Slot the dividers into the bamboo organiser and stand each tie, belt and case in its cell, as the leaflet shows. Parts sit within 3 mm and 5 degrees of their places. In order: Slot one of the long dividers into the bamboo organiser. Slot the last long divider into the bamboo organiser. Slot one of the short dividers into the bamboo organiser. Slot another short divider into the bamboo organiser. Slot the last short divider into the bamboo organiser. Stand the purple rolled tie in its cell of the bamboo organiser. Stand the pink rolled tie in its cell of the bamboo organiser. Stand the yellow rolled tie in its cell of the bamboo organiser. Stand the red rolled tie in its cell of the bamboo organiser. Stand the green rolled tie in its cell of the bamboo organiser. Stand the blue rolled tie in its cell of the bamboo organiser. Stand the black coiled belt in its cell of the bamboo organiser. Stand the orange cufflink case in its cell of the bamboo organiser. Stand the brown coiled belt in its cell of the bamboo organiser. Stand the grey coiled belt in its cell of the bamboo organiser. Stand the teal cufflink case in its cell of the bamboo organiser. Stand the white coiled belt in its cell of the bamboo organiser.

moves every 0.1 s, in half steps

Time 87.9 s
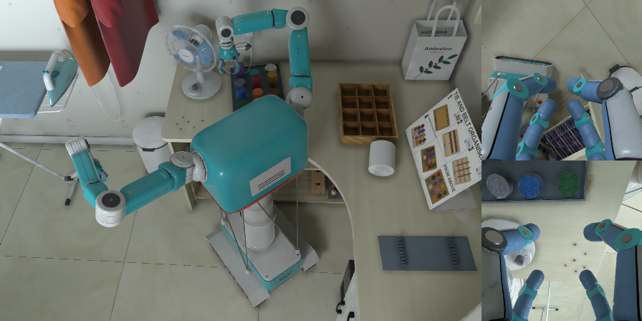C555 R463837611501600500433500425059t500464623i536500623m500536623r464500623e534787620 L333860480500600499400500502020t500517623i517500623m500483623r483500623e374811421

hold
hold
L500498500
hold
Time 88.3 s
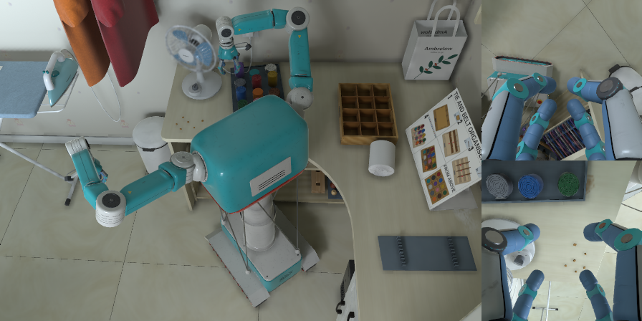C555 R463838611501600500433500425059t500464623i536500623m500536623r464500623e534786620 L333860481500600499400500502020t500517623i517500623m500483623r483500623e374811421

hold
B500500500
hold
hold
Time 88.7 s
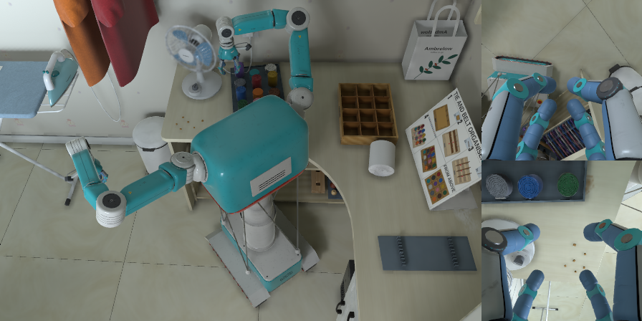C555 R463838611501600500433500425059t500464623i536500623m500536623r464500623e534786620 L334860480500600500400500502020t500517623i517500623m500483623r483500623e374811421

hold
hold
hold
B500500499
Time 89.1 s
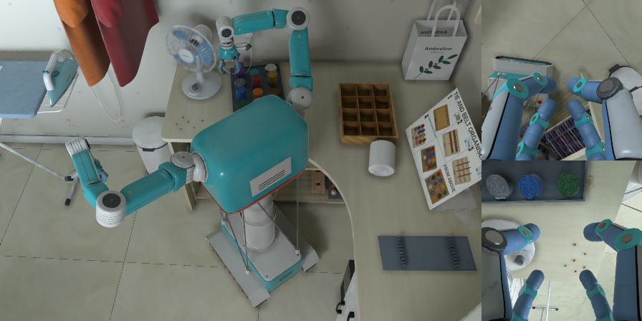C555 R463838611501600500433500425059t500464623i536500623m500536623r464500623e534786620 L333860481500600499400500502020t500517623i517500623m500483623r483500623e374811421

B498500495
B497500491
B497500491
B500500500
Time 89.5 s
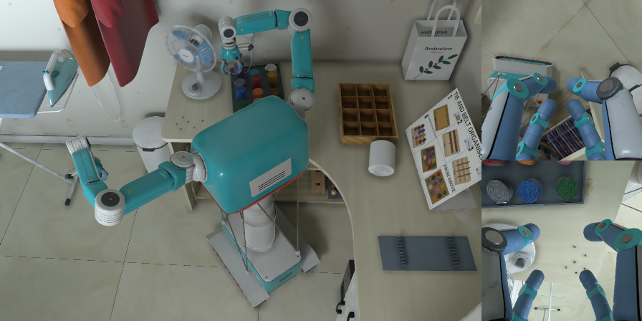C555 R465838611501600500432500427059t500464623i536500623m500536623r464500623e537786618 L333860483500600499400500504020t500517623i517500623m500483623r483500623e373811422

R502506513500502500500
R500520538500506500500 L500498497
R502532562500510500500
R507542580501514501500
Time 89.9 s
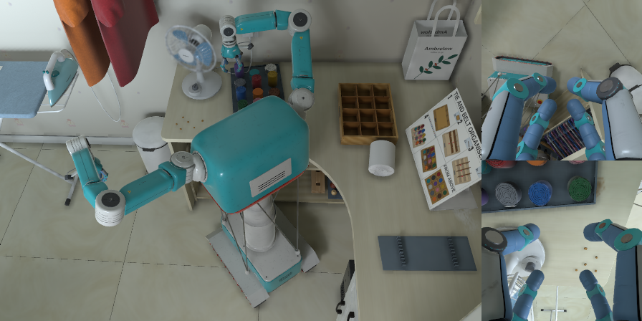C555 R465843620501600500428500430059t500464623i536500623m500536623r464500623e537789620 L333859482500600500400500504020t500517623i517500623m500483623r483500623e373811422

R506548593501516501500
R506550596500516500500
R506550593500514500500
R507550592501514501500
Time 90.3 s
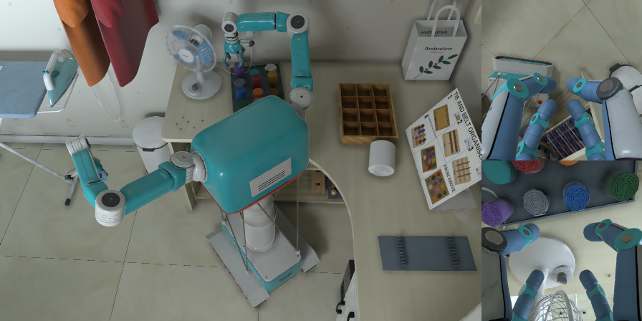C555 R466854641501600499421500439059t500464623i536500623m500536623r464500623e536797625 L333860482500600499400500504020t500517623i517500623m500483623r483500623e374811422

R509548593501516501500
R509548593501516501500 L501498501
R507552592503516500500
R507556589501516501500 L500498503
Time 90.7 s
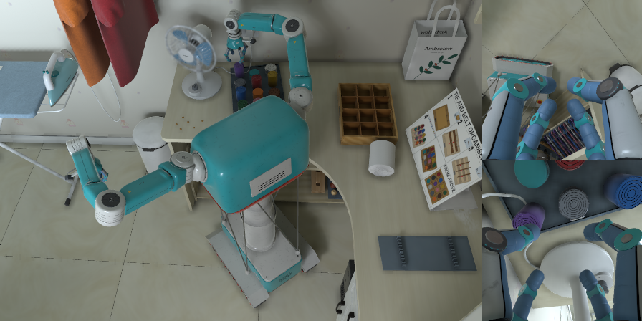C555 R467866661500600500414500448059t500464623i536500623m500536623r464500623e533805629 L333860482500600499400500504020t500517623i517500623m500483623r483500623e374811422

R507564580501514501500 L500498500
R507574566500512500500
R503568544500508500500
R502554521
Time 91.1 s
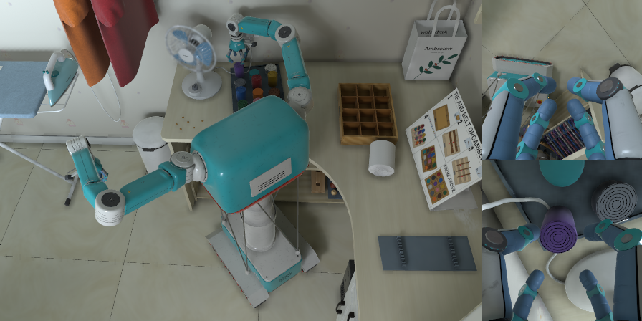C555 R468881673500600499411500455059t500464623i536500623m500536623r464500623e526816631 L333860482500600499400500504020t500517623i517500623m500483623r483500623e373811422

R502532507
hold
hold
hold
